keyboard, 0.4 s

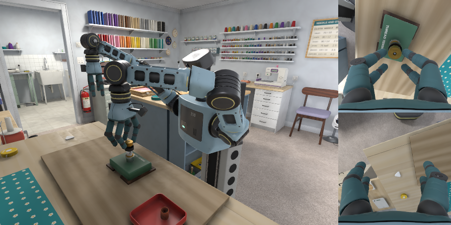R -344 175 865, 0 100 0, 46 0 -89, 112, tips 19 -66 131, 19 66 131, -19 66 131, -19 -66 131. L -145 275 547, 0 100 0, -46 0 -89, 30, tips 19 23 131, 19 -23 131, -19 -23 131, -19 23 131. Base. Camera 384, 0 31 95, 100 -1 0

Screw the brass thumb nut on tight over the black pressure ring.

L> d2 r1 s16 q50 x1
